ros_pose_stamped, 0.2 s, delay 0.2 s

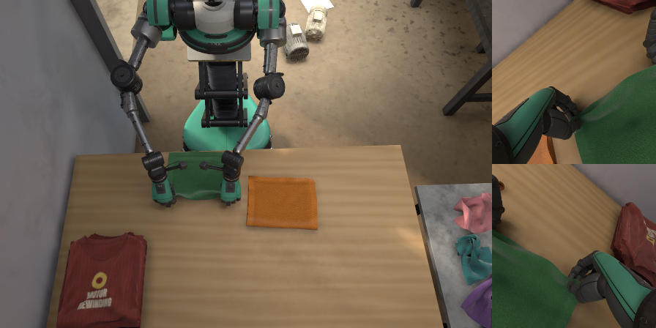R 678 -180 836, -23 8 -97, 97 4 -23, 2, tips 16 43 122, 21 60 125, 4 59 124, -13 56 122, -28 58 109. L 675 29 833, -24 -10 -97, -97 2 24, 4, tips 17 -40 123, 21 -59 125, 4 -59 124, -12 -55 122, -27 -57 109. Base. Camera 1130 104 2176, -40 1 -92, 1 100 0
right_pose: {position: {x: 0.6775, y: -0.1800, z: 0.8361}, orientation: {x: -0.692, y: -0.711, z: 0.053, w: 0.111}}
right_gripper: {position: 0.0020}
right_thumb: {thumb_x: 0.0162, thumb_y: 0.0427, thumb_z: 0.1221}
right_index: {index_x: 0.0211, index_y: 0.0599, index_z: 0.1246}
right_middle: {middle_x: 0.0040, middle_y: 0.0595, middle_z: 0.1243}
right_ring: {ring_x: -0.0126, ring_y: 0.0561, ring_z: 0.1217}
right_little: {little_x: -0.0278, little_y: 0.0582, little_z: 0.1093}
left_pose: {position: {x: 0.6747, y: 0.0288, z: 0.8334}, orientation: {x: 0.698, y: -0.704, z: -0.052, w: 0.121}}
left_gripper: {position: 0.0042}
left_thumb: {thumb_x: 0.0165, thumb_y: -0.0400, thumb_z: 0.1232}
left_index: {index_x: 0.0213, index_y: -0.0594, index_z: 0.1250}
left_middle: {middle_x: 0.0042, middle_y: -0.0589, middle_z: 0.1243}
left_ring: {ring_x: -0.0122, ring_y: -0.0549, ring_z: 0.1218}
left_little: {little_x: -0.0273, little_y: -0.0571, little_z: 0.1092}
base: {forward: 0.0000, left: 0.0000, turn_left: 0.000}

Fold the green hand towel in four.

right_pose: {position: {x: 0.6778, y: -0.1796, z: 0.8361}, orientation: {x: -0.692, y: -0.712, z: 0.053, w: 0.111}}
right_gripper: {position: 0.0000}
right_thumb: {thumb_x: 0.0165, thumb_y: 0.0516, thumb_z: 0.1186}
right_index: {index_x: 0.0207, index_y: 0.0521, index_z: 0.1220}
right_middle: {middle_x: 0.0042, middle_y: 0.0574, middle_z: 0.1234}
right_ring: {ring_x: -0.0126, ring_y: 0.0566, ring_z: 0.1216}
right_little: {little_x: -0.0270, little_y: 0.0583, little_z: 0.1092}
left_pose: {position: {x: 0.6747, y: 0.0291, z: 0.8335}, orientation: {x: 0.697, y: -0.704, z: -0.052, w: 0.122}}
left_gripper: {position: 0.0000}
left_thumb: {thumb_x: 0.0163, thumb_y: -0.0532, thumb_z: 0.1181}
left_index: {index_x: 0.0209, index_y: -0.0507, index_z: 0.1221}
left_middle: {middle_x: 0.0043, middle_y: -0.0560, middle_z: 0.1232}
left_ring: {ring_x: -0.0122, ring_y: -0.0548, ring_z: 0.1218}
left_little: {little_x: -0.0273, little_y: -0.0571, little_z: 0.1093}
base: {forward: 0.0567, left: 0.0001, turn_left: 0.002}
